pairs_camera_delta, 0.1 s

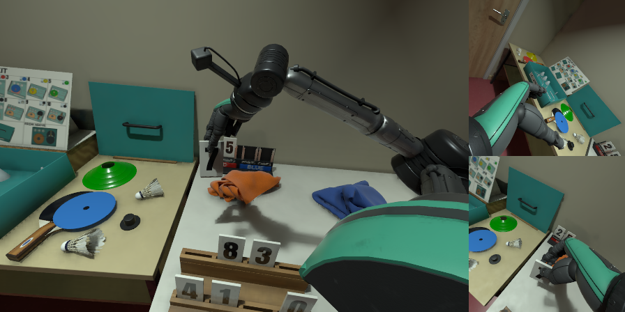R -56 -26 451, -40 82 40, -18 -50 85, 1, tips 15 38 125, 24 55 126, 6 54 126, -10 42 59, -21 40 54. L -546 151 49, 35 -25 90, 93 17 -32, 96, tips 15 12 123, 21 -106 124, 4 -106 125, -13 -107 122, -28 -104 102. Base. Head -42 26. Camera 519, 8 -85 -51

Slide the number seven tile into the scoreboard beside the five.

R: position x=+5 y=-10 z=+9 rotation rx=+0.0 ry=+0.4 rz=+0.3 grip=-1 thumb thumb_x=+1 thumb_y=+9 thumb_z=-3 index index_x=+0 index_y=-3 index_z=-1 middle middle_x=+0 middle_y=-5 middle_z=-2 ring ring_x=+0 ring_y=+0 ring_z=+0 little little_x=+1 little_y=+0 little_z=+0 | L: position x=+0 y=+0 z=+1 | base forward=+0 left=+0 turn_left=+0.0
